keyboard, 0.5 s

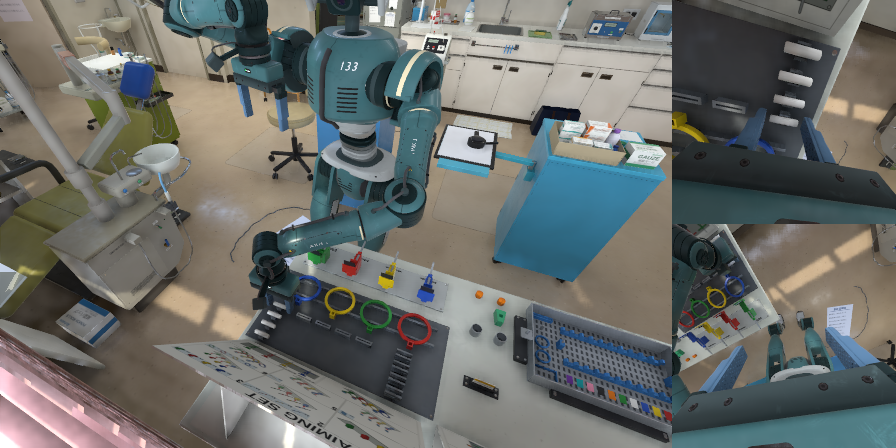R -164 305 680, 0 100 0, -78 0 63, 110. L -146 688 430, -1 100 0, -92 0 40, 49. Base. Camera 1533, 0 69 73, 100 0 0

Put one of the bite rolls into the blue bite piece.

L> x49
